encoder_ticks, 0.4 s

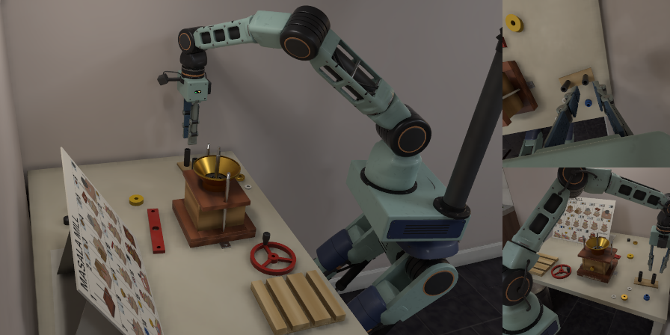R joints -1 49 -49 80 38 69 -67, 538 -272 112, -1 0 -100, 26 -96 0, 34. Torso joints 303. Camera 648 1057 783, -19 -85 -50, -98 16 11
2036,2607,1487,2955,2480,2829,1280,34,303

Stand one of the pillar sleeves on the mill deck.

2028,2614,1476,2962,2494,2823,1271,34,303
